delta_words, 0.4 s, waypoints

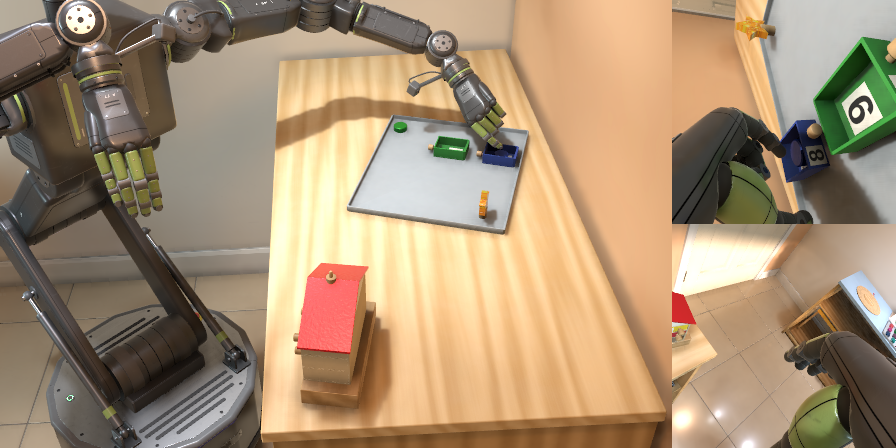R -299 640 946, 0 100 0, 43 1 -90, 96, tips 15 -12 123, 21 106 124, 4 106 125, -13 107 122, -28 104 102. L 307 954 1544, 64 76 -1, 2 0 100, 37, tips 15 -11 125, 15 -82 125, 7 -44 74, -10 -40 66, -22 -39 59. Base. Camera 1000, -3 61 79, 100 4 0

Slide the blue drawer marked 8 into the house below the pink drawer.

R left 1 tipaway 0 L left 23 up 9 near 19 cw 18 close 1t500500500i500499500m500500499r500500500l500500500 B500500500
